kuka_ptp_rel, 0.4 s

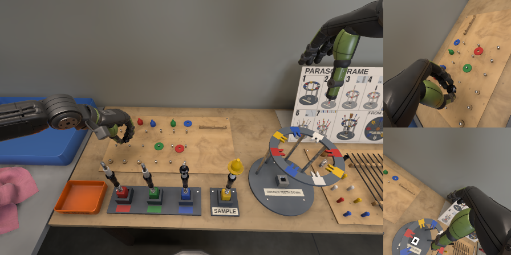R joints 106 63 -67 119 -96 98 -125, 423 -252 412, 0 0 -100, 100 0 0, 96, tips 15 -12 123, 21 106 124, 4 106 125, -13 107 122, -28 104 102. L joints 95 62 -112 111 70 -37 24, 485 224 131, 1 0 -100, -83 56 0, 15, tips 14 -30 125, 24 -61 126, 6 -58 125, -10 -42 57, -22 -42 51. Torso joints 419. Base. Head 0 49. Camera 101 0 619, 66 0 -75, 0 -100 0

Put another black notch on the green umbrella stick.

R: PTP_REL {A1 0.12, A2 -0.09, A3 0.05, A4 -0.18, A5 0.08, A6 0.12, A7 -0.09}
L: PTP_REL {A1 7.91, A2 1.03, A3 3.60, A4 7.67, A5 17.04, A6 -6.79, A7 -17.31}
L: GRIP(0.0)
L: SET_index({index_x 0.5, index_y 1.3, index_z -0.9})
L: SET_ring({ring_x -0.1, ring_y -1.7, ring_z -1.1})
SET_torso({t1 -1.2})
